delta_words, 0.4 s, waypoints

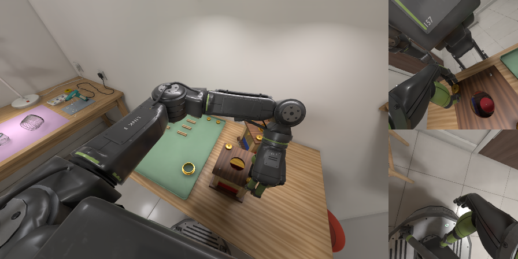R 266 979 -258, -37 77 52, 51 64 -57, 96, tips 15 -12 123, 21 106 124, 4 106 125, -13 107 122, -28 104 102. L 176 406 152, 0 100 0, 32 0 95, 28, tips 15 -25 124, 24 -68 126, 6 -69 125, -10 -41 56, -22 -41 51. Base. Head 19 48. Camera 1424, 0 74 67, 100 0 0

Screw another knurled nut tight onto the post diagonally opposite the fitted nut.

R right 0 tipaway 0i500500500r500500500 L left 1 down 1 ccw 8 open 2t500501500i500498500m500499500r500501506l501502507 B500500500
